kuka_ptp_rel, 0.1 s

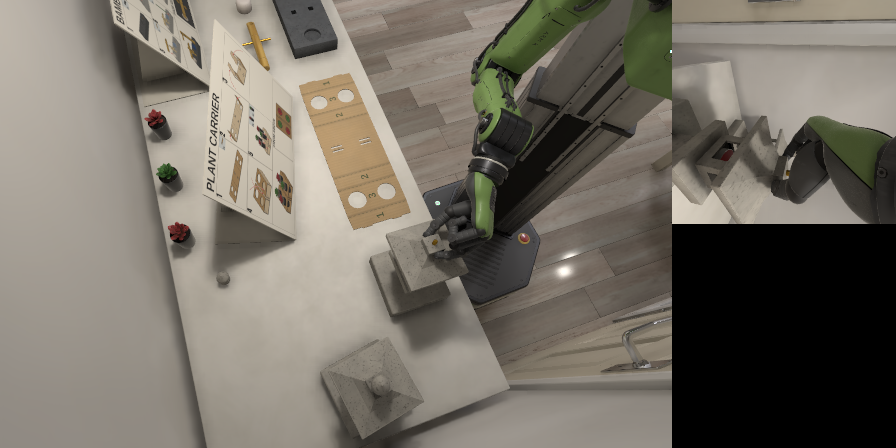R joints -14 12 136 -54 -53, 466 -231 244, 64 -56 -53, 70 70 10, 15, tips 15 26 124, 16 67 125, 6 45 62, -10 43 56. Torso joints 863. Base. Camera 770 -312 931, -35 -13 -93, -41 91 3

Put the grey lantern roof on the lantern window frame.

PTP_REL {A1 0.74, A2 -0.28, A3 0.13, A4 -1.95, A5 -0.43}
GRIP(0.4)
